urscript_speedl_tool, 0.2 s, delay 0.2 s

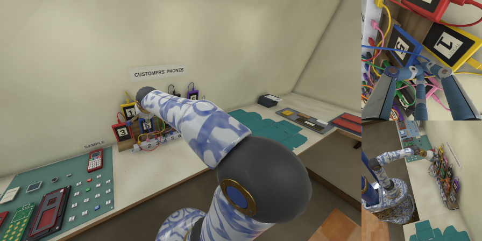R -182 318 522, -33 64 70, -27 -77 58, 0, tips 0 -6 140, 8 0 146, -7 0 147. Base. Head -26 35. Camera 517, 0 57 82, 100 0 0

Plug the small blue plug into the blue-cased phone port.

speedl(in_tool([0.003, 0.013, -0.010, 0.00, 0.00, 0.00]), a=5)
rq_move(255)
set_thumb([0.000, -0.175, 0.085])
set_index([0.220, 0.125, 0.185])
set_middle([-0.217, 0.125, 0.188])
set_base([0.000, 0.000, 0.00])
set_head([0.00, 0.00])
